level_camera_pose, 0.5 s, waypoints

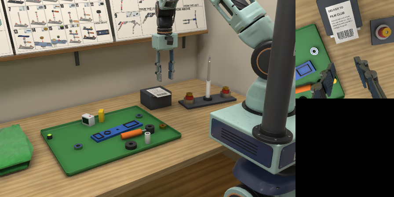R 67 379 1246, 0 100 1, 89 -1 46, 46. Base. Camera 568, -1 36 93, 100 2 0
R517595561500600501589499546046 B500500500

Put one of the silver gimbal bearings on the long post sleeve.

R488625553500600500586500552046
